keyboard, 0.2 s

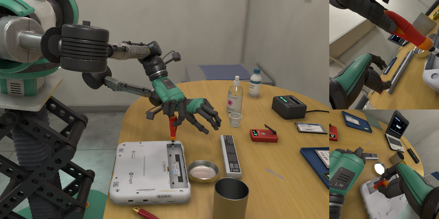R 28 444 847, -1 100 -2, 66 -1 -75, 15, tips 19 31 124, 24 60 125, 5 62 125, -10 43 56, -22 42 51. L 153 503 901, 68 69 -25, -47 67 57, 44, tips 15 -17 124, 23 -76 125, 6 -76 125, -10 -40 66, -22 -39 59. Camera 574, 0 43 90, 100 0 0

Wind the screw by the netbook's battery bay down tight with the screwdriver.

R> r2 q22 j1 x14 thumb 0 6 -3 index 0 -3 -2 middle 0 -3 -2
